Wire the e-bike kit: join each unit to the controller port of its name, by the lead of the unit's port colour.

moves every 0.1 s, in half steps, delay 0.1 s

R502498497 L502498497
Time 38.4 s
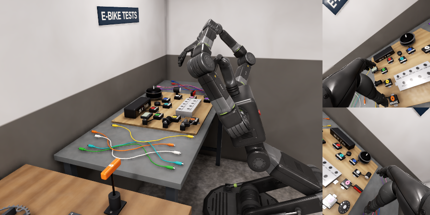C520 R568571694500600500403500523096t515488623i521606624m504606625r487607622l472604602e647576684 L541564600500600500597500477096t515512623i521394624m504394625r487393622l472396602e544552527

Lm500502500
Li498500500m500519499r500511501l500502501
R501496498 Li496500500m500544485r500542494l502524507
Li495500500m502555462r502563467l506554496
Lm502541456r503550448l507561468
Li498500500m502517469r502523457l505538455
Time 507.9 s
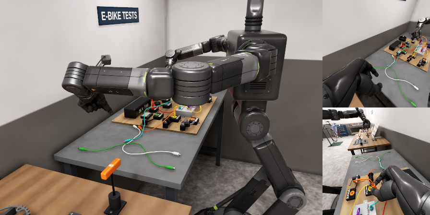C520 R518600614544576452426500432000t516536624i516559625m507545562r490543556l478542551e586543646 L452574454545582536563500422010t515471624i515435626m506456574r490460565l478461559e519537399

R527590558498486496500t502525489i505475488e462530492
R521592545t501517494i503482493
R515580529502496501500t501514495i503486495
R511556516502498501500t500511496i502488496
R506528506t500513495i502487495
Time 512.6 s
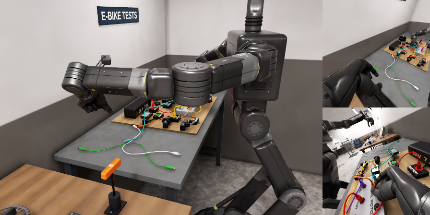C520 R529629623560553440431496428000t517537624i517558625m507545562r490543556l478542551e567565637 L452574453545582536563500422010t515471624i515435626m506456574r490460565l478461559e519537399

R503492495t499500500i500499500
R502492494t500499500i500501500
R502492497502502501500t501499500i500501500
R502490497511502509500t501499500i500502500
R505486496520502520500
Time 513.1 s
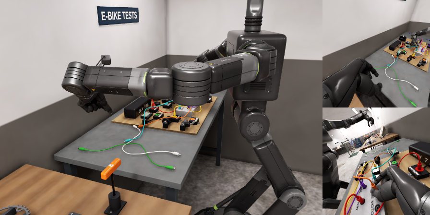C520 R529629623559554440431496428004t516534624i516560625m507545562r490543556l478542551e570562639 L452574454545582536563500422010t515471624i515435626m506456574r490460566l478461559e519537399

R506480494529500528500
R509478494534502532500i500499500
R509480494536502533500t500498500i500499500m500499503r500498502l500499502
R509482494533502533500t499498500m500499504l500498502
R507482493533500533500m500499503r500499502
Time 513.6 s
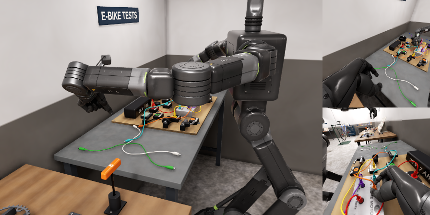C520 R530626622543579457431499428005t517533624i516561625m507545564r490542557l478541552e587547645 L452574454545582536563500422010t515471624i515435626m506456574r490460565l478461559e519537399

R507482493533500533500t499499500i499501500m500499504r500500502l501499502
R507484493531502529500t499499500i499502500m499499505r500500502l501498503
R507486493528502527500m499500505r500500504l501499505
R504490493518500516500m500500505r500500504
R502494497507500507500m500500502r500500504
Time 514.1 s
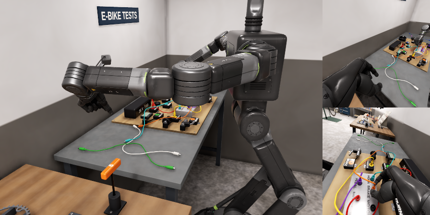C520 R530623622521596480431500428007t515531624i516563625m506543571r490541561l479539557e599535646 L452574454545582536563500422010t515471624i515435626m506456574r490460566l478461559e519537399

Rm500500502l500500502
Rm500500502r500500502
hold
Rr500499501
Rr500499501
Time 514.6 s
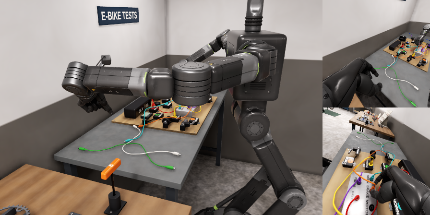C520 R530623622520596481431500428007t515531624i516563625m507543574r490540566l478539559e599535646 L452574454545582536563500422010t515471624i515435626m506456574r490460565l478461559e519537399

R502500497t500504500i500496500
R504502498
R503504499i500496500
Rt499503500i500496500
Rt499500500i500499500
Rt500504499i501495499m500500499r500500499
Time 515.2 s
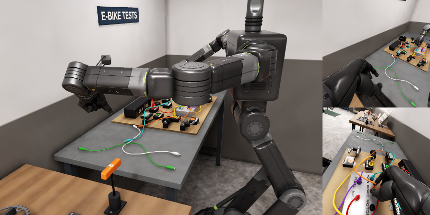C520 R530624622520596481431500428000t515536624i516557625m506543574r490540566l479539559e599535646 L452574454545582536563500422010t515471624i515435626m506456574r490460565l478461559e519537399

Rt501510497i502490496m500500497r500500497l501501498
Rt501513496i502487495
R501496498t501512496m500500497r500500497l501501497
Rm500500497r500500497
R501498498i502489496m500500497l500500498
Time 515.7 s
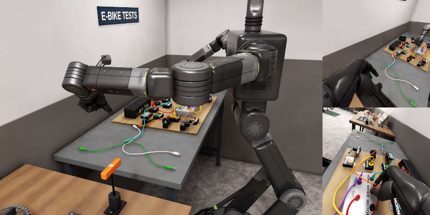C520 R530624622520596481431500428000t515538623i516555624m507543570r490540562l479540556e599535646 L452574454545582536563500422010t515471624i515435626m506456574r490460565l478461559e519537399

R501502498m500500497r500500497l500500498
R501504498m500500497l500500498
R503508499m500500497r500501497l500501498
R502508501
R502508501m500500497r500501498l500501498
hold
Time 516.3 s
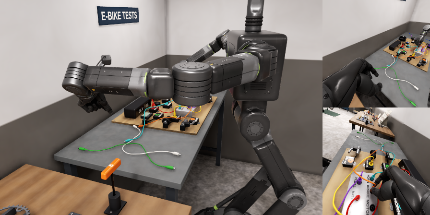C520 R530624622520596481430500428000t516539623i517555625m507543566r490541558l479541553e598536646 L452574453545582536563500422010t515471624i515435626m506456574r490460565l478461559e519537399

hold
R502508501m500501498r499501499l500501499
R501508503
R500512504
R501516503
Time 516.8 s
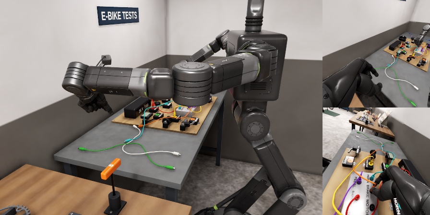C520 R530624622520596481430500428000t516539623i517555625m507545563r490542556l478542551e598536646 L452574453545582536563500422010t515471624i515435626m506456574r490460566l478461559e519537399

R503522502
R505524503
R504524505
R505526503t499505498i500494498m500500501r500501500
R505526503t499504499i500496499m500500503r500500502l501499502
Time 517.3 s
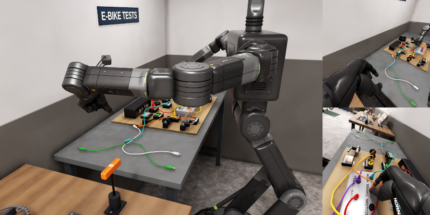C520 R530626623519596481430500428000t516538623i516554624m507545563r490542556l478542551e597537646 L452574453545582536563500422010t515471624i515435626m506456574r490460565l478461559e519537399

hold
Rm500500503r500499503l501499503
hold
hold
R507510500m500499502r500500501l500499501
R508502498
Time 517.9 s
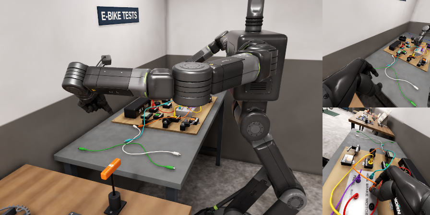C520 R529627623519596481430500428000t516538623i516555625m507544567r490541560l479541554e597537646 L452574453545582536563500422010t515471624i515435626m506456574r490460566l478461559e519537399

R508494498
R507490497
R507490497t501506498i501493497m500500499
Rt501507498i502491497m500501499r500500499l501501499
R504494498t501508497i502490496m500501498r500501498
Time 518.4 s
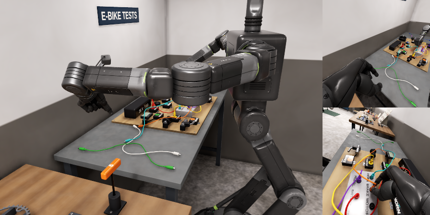C520 R530625623520596481430500428000t515539623i516556625m507544567r490541560l478540555e598536646 L452574454545582536563500422010t515471624i515435626m506456574r490460565l478461559e519537399

Rt502509497i502489496m500501498l500501498
Rt502510497i502488496m500500498r500501498
Rt501508497i501490496r500500499l500500499
Rt501501499i500497498m500499503r500500502l501499502
Rt500493501i499506500m499500505r500498506l500499503
Rt501490501i499509500m499500504r500499504l501497504
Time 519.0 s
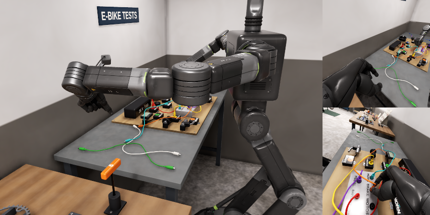C520 R530625623520596481431500428000t515537623i516557625m507544568r490541561l479540555e598536646 L452574454545582536563500422010t515471624i515435626m506456574r490460565l478461559e519537399

Rt501490501i499509501m500500502l501498503
Rt500495501i499505501m500500502r500500502l501499503
Rm500500502
Rm500500502r500500502
Rm500500502r500500502l500501501
Rm500500502
R499484502
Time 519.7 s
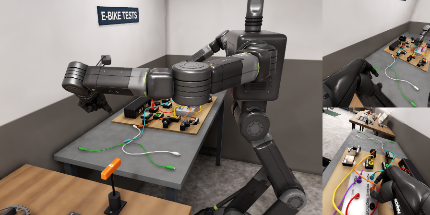C520 R530625623520596481431500428011t515529625i515565626m506544573r490541566l479539559e598536646 L452574454545582536563500422010t515471624i515435626m506456574r490460565l478461559e519537399

R495462504m500500501
R490430508
R488402511
R487396513
R491408511
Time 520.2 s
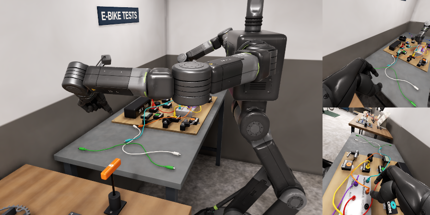C520 R528608625520596481430500428011t515529625i515565626m506544574r490541566l479539560e602531646 L452574454545582536563500422010t515471624i515435626m506456574r490460565l478461559e519537399

R494440506
R496468502
hold
hold
hold
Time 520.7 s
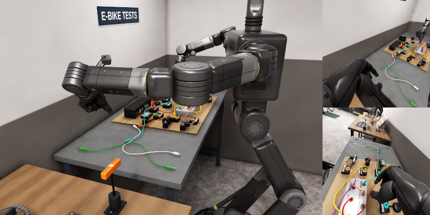C520 R526601626520596481431500428011t515529625i515565626m506544574r490541566l479539560e603530645 L452574454545582536563500422010t515471624i515435626m506456574r490460565l478461559e519537399

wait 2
B500497499
B499491495
B498481490
B496470485
B495460481
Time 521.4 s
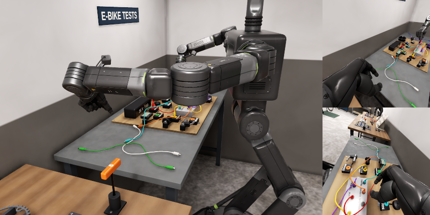C520 R529600631520596481429501429011t515529625i515565626m506544574r490541566l479539560e608530652 L451574460546582536561500421010t515471624i515436626m506456574r490460565l478461559e517537408

B494452476
B493446473
B492442470
B491438469
B491438468
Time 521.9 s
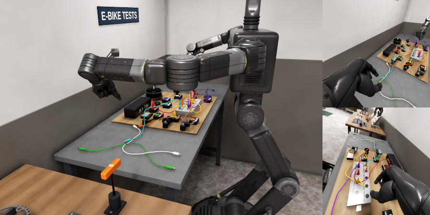C520 R548601663518596479423500436011t515529625i515565626m506544574r490541566l479539560e630530676 L455574500549582531554500416010t515471624i515436626m506456574r490460565l478461559e515537443

B491438469
R503498499 B492440469
B493444472
B494451475
B494458479
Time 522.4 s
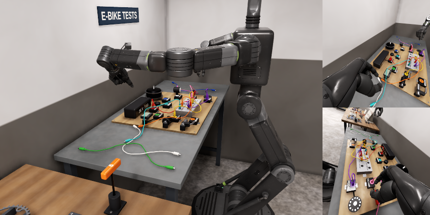C520 R574601697515596477416500445011t515529625i515565626m506544574r490541566l479539560e655530700 L463574545551582525544500410010t515471624i515436626m506456574r490460566l478461559e517537480

L499500490 B496467483
B497476487
B499487493
hold
hold
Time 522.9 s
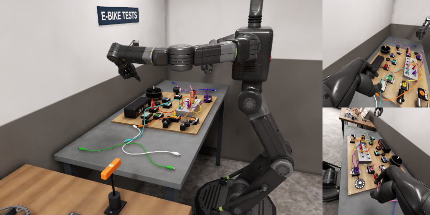C520 R586601710514596476414500449011t515529625i515565626m506544574r490541566l479539560e665530708 L469574564553582522540500408010t515471624i515436626m506456574r490460566l478461559e518537493

hold
hold
hold
hold
hold
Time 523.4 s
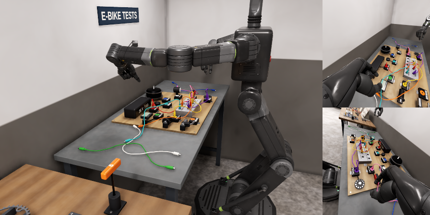C520 R585601710514596477414500449011t515529625i515565626m506544574r490541566l479539560e665530708 L468574563553582523540500408010t515471624i515436626m506456574r490460565l478461559e518537493

hold
hold
R474478500495508497500 L499516490496498509500
R445456505487518494500 L497536482491498521500
R412430508478528490500 L497560472486496534500
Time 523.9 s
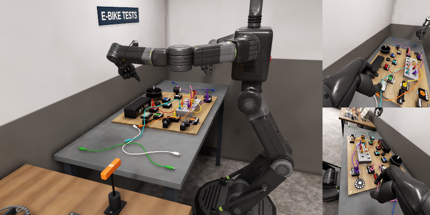C520 R583599710514595474412500452011t515529625i515565626m506544574r490541566l479539560e662532709 L468576563550584522540500409010t515471624i515436626m506456574r490460565l478461559e519538491

R395418508474532488500 L494572468482496539500
R385410509472536489500 L494586461478494545500
R388412511470536490500 L492596457475492550500e536506447
R406424509475530494500 L493602455473492554500e537502450
R431444503482522495500 L493600455473494554500
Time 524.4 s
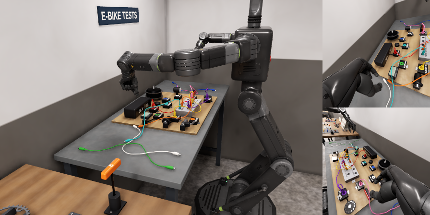C520 R557579712512585449403500477011t515529625i515565626m506544574r490541566l479539560e644543714 L465596553516598507545499411010t515471624i515436626m506456574r490460566l478461559e527540479

R464468501489514498500 L494598453473494554500
R488486500496506500500 L494596453474494552500
L495584456476494549500
L494574458477496543500
R501500498 L491568459477496540500
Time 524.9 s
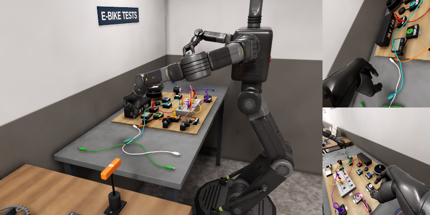C520 R550573712509582443401500485011t515529625i515565626m506544574r490541566l479539560e640544714 L461619542475596485550500413010t515471624i515436626m506456574r490460566l478461559e532544473

L488566452477496540500
L485556453478496538500
L488540456483496530500
L491522470489496521500
L496510483
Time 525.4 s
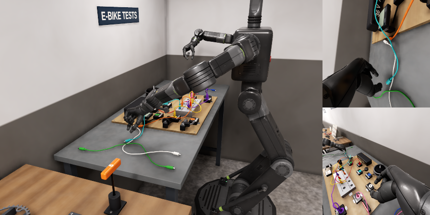C520 R550574712509582443401500485011t515529625i515565626m506544574r490541566l479539560e640544714 L458632532451581469553500415010t515471624i515436626m506456574r490460566l478461559e536553472

hold
hold
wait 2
L499498497
L496500495
hold
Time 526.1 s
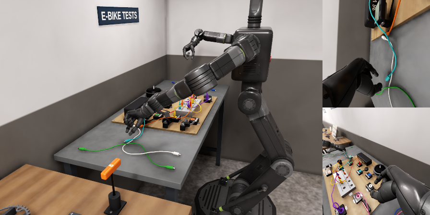C520 R550574712509582443401500485011t515529625i515565626m506544574r490541566l479539560e640544714 L457633530448579468553500415010t515471624i515436626m506456574r490460566l478461559e536554472

hold
hold
L502508501495500508500
L503518502490500515500
L507526504490500520500
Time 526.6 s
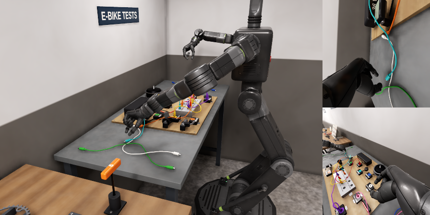C520 R550574712509582443401500485011t515529625i515565626m506544574r490541566l479539560e640544714 L457634530446577466553500415010t515471624i515436626m506456574r490460566l478461559e536556473

L506524502490500520500
L508524503490500520500
L507524504489500521500
L507526504489500521500
L505524503490500520500
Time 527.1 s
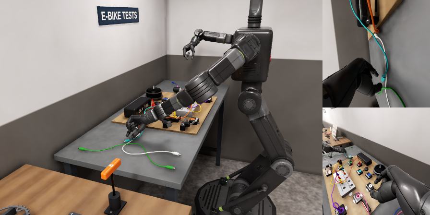C520 R550574712509582443401500485011t515529625i515565626m506544574r490541566l479539560e640544714 L457640531434564460553501415010t515471624i515436626m506456574r490460566l478461559e537565475

L503522499494500513500
L501518498
L501510498499500502500
hold
hold
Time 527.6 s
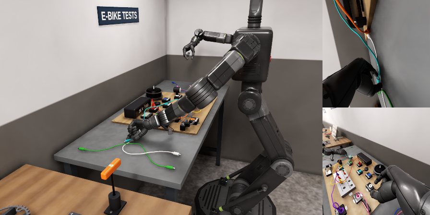C520 R550574712509582443401500485011t515529625i515565626m506544574r490541566l479539560e640544714 L458644531430557457553502415010t515471624i515436626m506456574r490460566l478461559e537569477

hold
L501500498t500496501i500506500
hold
Lt501495500i501506500
Lt501494500i501507500
Lt501493499i500502499
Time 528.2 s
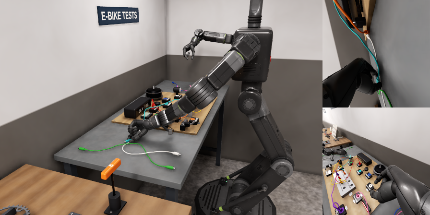C520 R550574712509582443401500485011t515529625i515565626m506544574r490541566l479539560e640544714 L458644531430557457553502415005t514468625i515440626m506456574r490460566l478461559e537569477

hold
L499502497t501497499i501505499
Lt502487496i503517495m500500499r500500499l501500499
Lt503476490i505528489m500500497r500500497l501499498
Lt504468485i507534482l501500497
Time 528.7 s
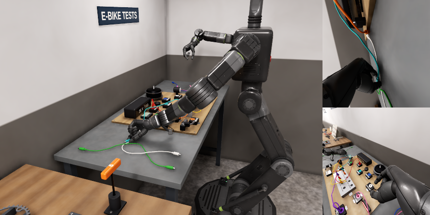C520 R550574712509582443401500485011t515529625i515565626m506544574r490541566l479539560e640544714 L458644531430557457553502415001t515465625i516442626m506456574r490460565l479461559e537569477

Lm500500497r500500497l501500497
L501502498m500500497r500500497l500500498
Li507533483m500500497r500500497l500500498
Lm500500497r500500497l500500498
hold
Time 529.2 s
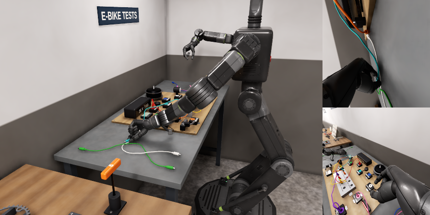C520 R550574712509582443401500485011t515529625i515565626m506544574r490541566l479539560e640544714 L458644531430557457553502415000t514464624i516443626m506456569r490460560l479461555e537569477

Lm500500497r500499497l500499498
hold
Lm500500497
Lm500500497r499499499l500499499
hold
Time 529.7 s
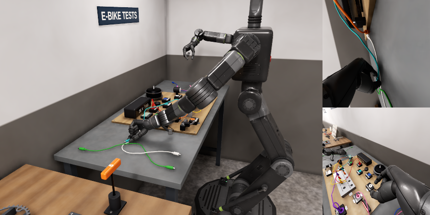C520 R550574712509582443401500485011t515529625i515565626m506544574r490541566l479539560e640544714 L458644531430557457553502415000t514464624i516443626m507456565r490459557l479460552e537569477

hold
L503480499501500498500t504473488i506531485m500499499r500499499l500499499
L503454502502500497500t504475490i506528487
L508418510506500490500t503479492i504524490r500499499e498446473
L516398520511502483500t502487496i503516494r500499499e499430468
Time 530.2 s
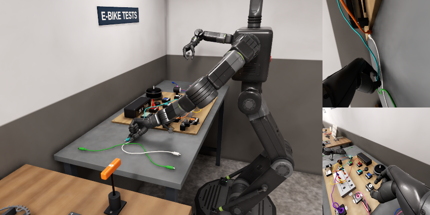C520 R550574712509582443401500485011t515529625i515565626m506544574r490541566l479539560e640544714 L458639531431558458553502415000t514464624i516443626m507455563r490458556l478458551e538564475

L525376531516504475500t502489496i502514495
L534370539519504467500t502490497i501513496
L541366548521504464500t502487496i502515495
L544370554521504464500t502485495i502516494
L549376560521504464500t502483494i502517493
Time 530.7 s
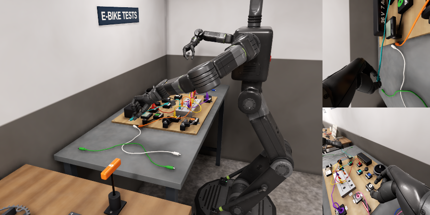C520 R550574712509582443401500485011t515529625i515565626m506544574r490541566l479539560e640544714 L466611541446578469551502414001t514466625i517443626m507455563r490457555l478458551e538547468

L552382567521504464500t502481494i503519493
L555390578522504462500t503479493i504520492
L552402588520504461500t503478492i504521491e459474538
L542420605520504461500e444478554
Re503500499 L530440619522504459500t504480493
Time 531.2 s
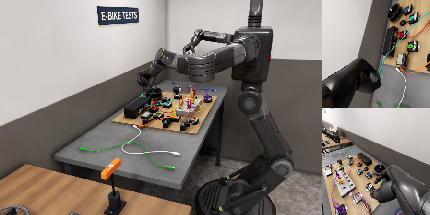C520 R550574712509582443401500485011t515529625i515565626m506544574r490541566l479539560e640543714 L480585559471595486549501413000t512465624i518444626m507455563r490457555l478458551e531539474

L517464632522504459500t505486496i502516494
L507476637520502461500t505490497i502511496
L498496639518502464500
L491504639519504467500t503489497
L488508640519504467500t502488496i502512496
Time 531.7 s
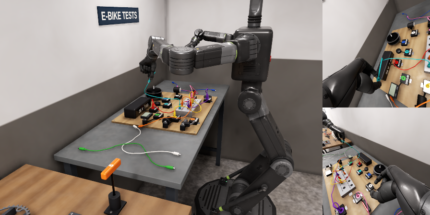C520 R550574712509582443401500485011t515529625i515565626m506544574r490541566l479539560e640543714 L483579593503600502547500411002t514466625i516443626m507455563r490457555l478458551e516541499

L488510637519502467500t502486495i502514495
L491512637516502468500t502484495i502516494
L493516636518502469500t502482494i502518493
L504528634518504469500t503481493i503520492e499532638
L516544622516502472500t503479493i504521492e511534624
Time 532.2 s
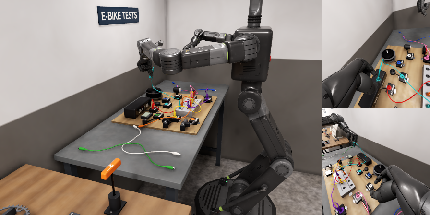C520 R550574712509582443401500485011t515529625i515565626m506544574r490541566l479539560e640543714 L482582628531594515544500410001t513465624i516443626m507455563r490457555l478458551e511548531

L541570591511502479500e517548585
L561594553508502488500e518562538
L567616522e518568505
L559624507503502499500t503485495i503516494e520568499
L544622502500502500500t503490497i502511496e523562505
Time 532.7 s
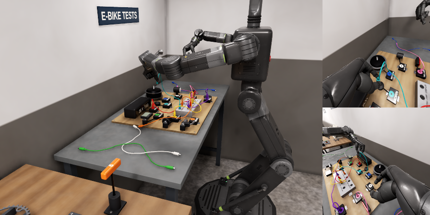C520 R550574712509582443401500485011t515529625i515565626m506544574r490541566l479539560e640543714 L494603645544588520541500409001t513465625i516443626m507455563r490457555l478458551e515561542

L531610503
L518582505t502489497
L511556502
L506526499
hold
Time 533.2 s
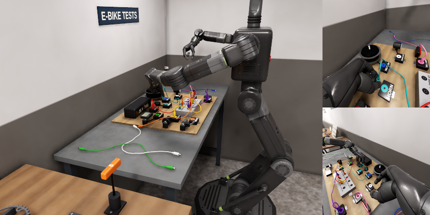C520 R550574712509582443401500485011t515529625i515565626m506544574r490541566l479539560e640544714 L500624647545587519541500409002t514466625i516443626m507455563r490457555l478458551e519571544

L500498496
hold
hold
hold
hold
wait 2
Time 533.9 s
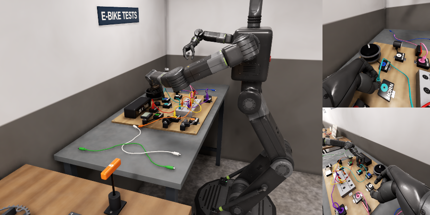C520 R550574712509582443401500485011t515529625i515565626m506544574r490541566l479539560e640544714 L500625646544587519541500409002t514466625i516443626m507455563r490457555l478458551e519571544

L503496495
hold
hold
hold
L509504494503500495500t502487496i502513496r500500501
L515508491506500487500t502483494i502516494
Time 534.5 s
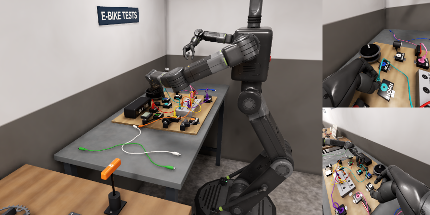C520 R550574712509582443401500485011t515529625i515565626m506544574r490541566l479539560e640544714 L500625646545587520541500409002t513466625i516443626m507455563r490457556l478458551e519571543

L520512487509500482500i502517494
L519512489508500484500i503517494
L513514491506500490500
L508514495
L504512498r500500499
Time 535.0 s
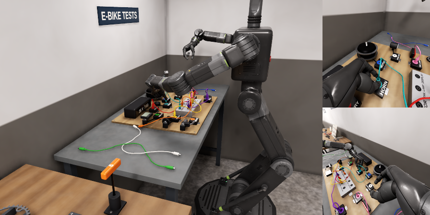C520 R550574712509582443401500485011t515529625i515565626m506544574r490541566l479539560e640544714 L504628644554581524541500409001t513465624i516443627m507455563r490457556l478458551e522577542

L503510499
L501508498
L501506498
hold
Lt504482494i503519492
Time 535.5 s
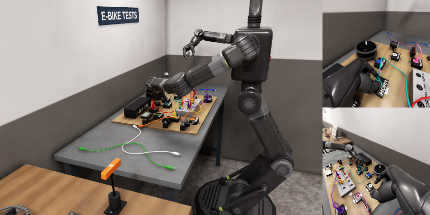C520 R550574712509582443401500485011t515529625i515565626m506544574r490541566l479539560e640544714 L504630645554581524541500409001t513465624i517443627m507455563r490457556l478458551e523578543

Lt504479493i503522491
Lt504476491i503525489
Lt504479492i501521491
L501500498t504476491i501524489
Lt505473489i504527487
